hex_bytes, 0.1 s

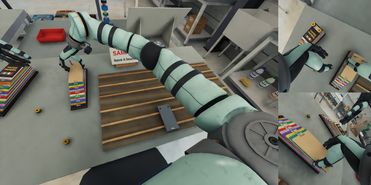R -275 367 359, 2 100 -2, -95 1 -31, 53, tips 16 3 105, 18 68 106, 3 68 105. L -391 280 300, 72 69 9, 69 -72 -7, 30, tips 13 -18 104, 20 -60 106, 5 -61 105. Base. Head -26 46. Camera 428, 8 84 54, 100 -9 0

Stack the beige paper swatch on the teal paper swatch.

8008008008008008008408027A68028018308057FE83080B800800800800800800A05800800800800800800800800800800800800800800
